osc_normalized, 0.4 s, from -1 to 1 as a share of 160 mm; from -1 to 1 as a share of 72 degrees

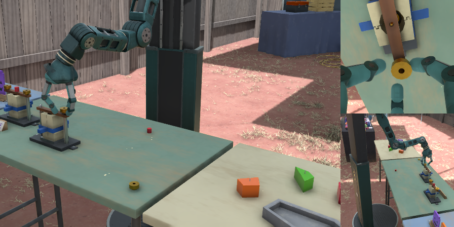R 503 -165 135, 0 0 -100, -54 84 0, 38, tips 0 -27 152, 25 14 153, -24 14 153. Base. Camera 1579 560 555, -90 -30 -32, -33 95 2

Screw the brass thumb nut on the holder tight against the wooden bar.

[-0.075, 0.037, 0.000, 0.000, 0.000, 0.000, 0.50, 0.000, 0.000, 0.000, 0.000, 0.000, 0.000, 0.000, 0.000, 0.000, 0.000, 0.000, 0.000]
